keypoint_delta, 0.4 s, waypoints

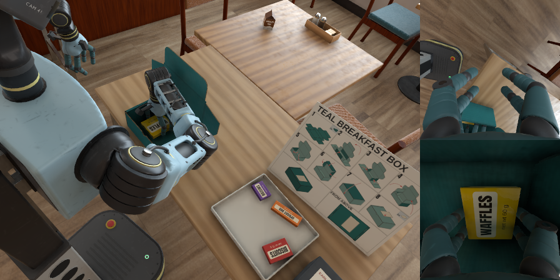R -93 868 711, 1 100 0, -66 1 75, 79, tips 18 -47 131, 19 48 131, -19 48 131, -19 -47 131. L -383 749 861, 9 99 11, 29 -13 95, 39, tips 19 28 131, 19 -28 131, -19 -28 131, -19 28 131. Base. Camera 899, 9 80 59, 99 -11 0

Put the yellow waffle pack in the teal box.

R501511499489501511509500489t500508500i500487501m500484500r500514500 L500500500501499504498501496t500500500i500500500m500499500r500500500 B500500500
